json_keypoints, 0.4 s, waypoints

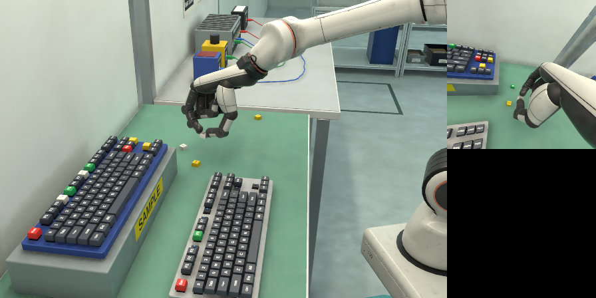R 533 -286 72, 25 14 -96, 67 -74 6, 3, tips 25 48 155, 26 80 157, 9 64 89, -14 60 80, -31 60 72. Camera 680 687 564, -17 -86 -47, -98 20 0
{"arm": {"points": [503.8, -302.3, 187.2, 525.8, -277.2, 71.4, 540.9, -293.9, 72.8], "thumb": [24.6, 48.4, 154.9], "index": [26.3, 80.3, 156.8], "middle": [9.4, 64.2, 89.2], "ring": [-14.4, 59.9, 79.9], "little": [-31.1, 59.6, 72.2]}}

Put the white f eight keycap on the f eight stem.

{"arm": {"points": [461.9, -213.1, 194.0, 479.7, -184.3, 78.4, 495.3, -196.8, 79.5], "thumb": [25.5, 55.3, 151.7], "index": [27.2, 74.3, 153.8], "middle": [9.4, 64.3, 89.2], "ring": [-14.8, 60.3, 79.7], "little": [-30.5, 59.6, 72.0]}}
